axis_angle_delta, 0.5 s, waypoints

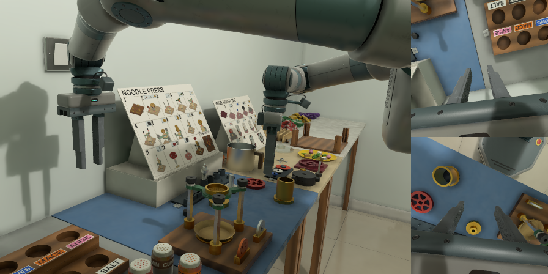R 413 -151 150, 0 1 -100, -22 98 0, 74. L 753 227 194, 0 0 -100, 12 99 0, 38. Base. Camera 151 808 449, 44 -87 -22, -89 -46 5

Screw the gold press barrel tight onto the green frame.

right position: -2.8 -12.5 -3.7; rotation: 0.00 0.00 1.00 25.1
left position: 0.0 -0.1 0.0
base: 0.0 0.0 0.0
